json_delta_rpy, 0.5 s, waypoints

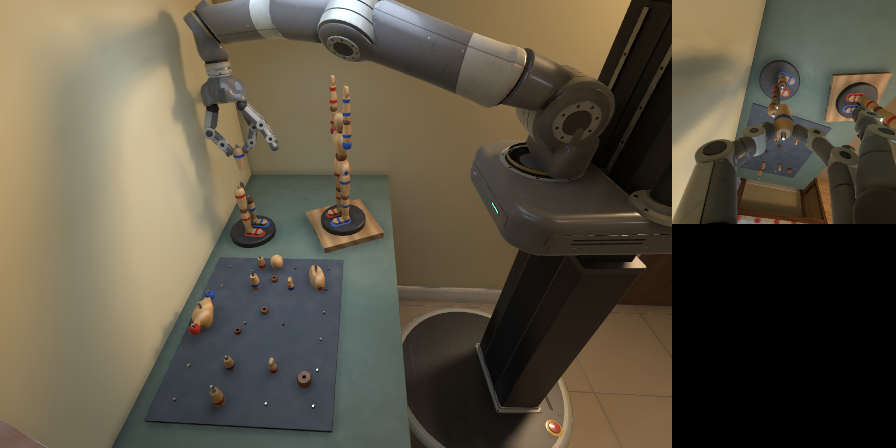R 728 -232 289, -6 17 -98, -96 -27 2, 20, tips 0 -24 175, 30 97 176, 0 20 178, -30 95 176. Base. Camera 432 596 692, 4 -77 -63, -100 -2 -4

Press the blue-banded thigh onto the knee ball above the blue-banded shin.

{"arm": {"position": {"x": 3.3, "y": -5.0, "z": -73.1}, "rotation": {"roll": 0.0, "pitch": -0.5, "yaw": -2.5}, "grip": 0.04, "thumb": {"thumb_x": 0.0, "thumb_y": 21.4, "thumb_z": -8.9}, "index": {"index_x": 0.0, "index_y": 0.4, "index_z": -0.1}, "middle": {"middle_x": 0.0, "middle_y": -33.7, "middle_z": -16.7}, "ring": {"ring_x": 0.0, "ring_y": -0.1, "ring_z": 0.1}}}
